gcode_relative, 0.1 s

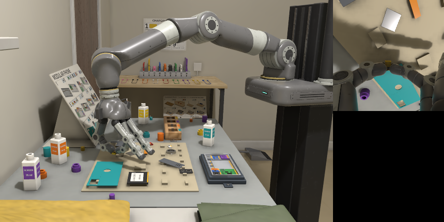R 771 203 37, -7 8 -99, -69 71 11, 5, tips 0 -16 158, 30 114 166, 0 12 160, -30 120 161. Camera 914 1213 407, -29 -93 -23, -96 29 2

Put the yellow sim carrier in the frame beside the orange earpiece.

G91 G1 X-3.7 Y2.2 Z0.5 A0.0 B0.0 C-2.0 S2.2
